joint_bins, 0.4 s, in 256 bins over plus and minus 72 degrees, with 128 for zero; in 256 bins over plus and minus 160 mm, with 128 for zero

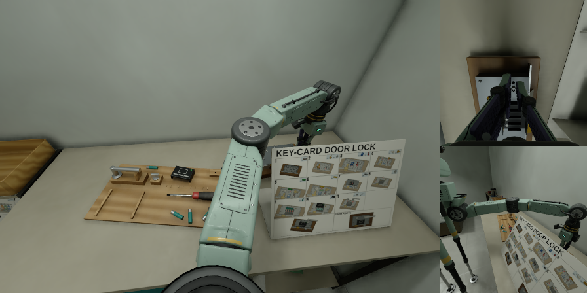R joints 13 96 90 50 -96 -94 21, 754 -423 859, -1 0 -100, -100 -9 1, 8. Torso joints 618. Base. Camera 239 -9 1355, 74 -8 -66, -10 -99 0

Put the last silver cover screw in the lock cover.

128 127 128 128 129 129 127 12 128 128 128 128
